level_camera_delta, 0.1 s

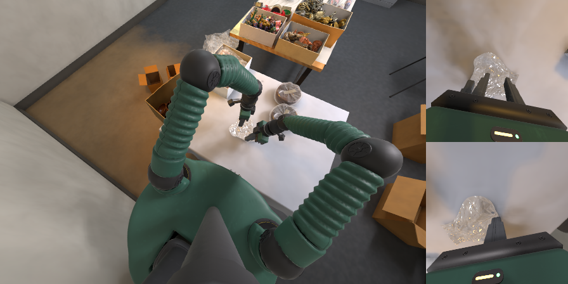R 201 769 317, -42 90 8, -20 -1 -98, 0. L 161 715 405, 0 100 0, 20 0 98, 40. Camera 787, 0 93 36, 100 0 0

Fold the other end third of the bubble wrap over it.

R501502500500500500505 L518511534501500500500
